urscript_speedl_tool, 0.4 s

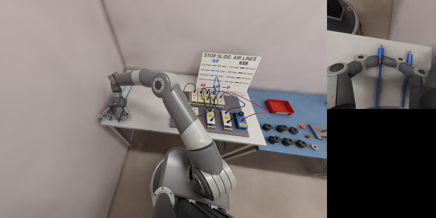R -325 711 375, -9 82 -56, -100 -8 5, 5, tips 0 -17 158, 30 121 160, 0 12 160, -30 122 160. Base. Head 13 57. Camera 1545, 0 84 54, 100 0 0

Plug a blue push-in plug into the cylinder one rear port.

speedl(in_tool([0.036, 0.003, -0.052, 0.00, 0.00, 0.00]), a=5)
rq_move(254)
set_thumb([0.000, 0.007, -0.003])
set_index([0.000, -0.010, 0.007])
set_middle([0.000, -0.009, -0.006])
set_ring([0.000, -0.021, 0.016])
set_base([0.000, 0.000, 0.000])
set_head([0.00, 0.00])
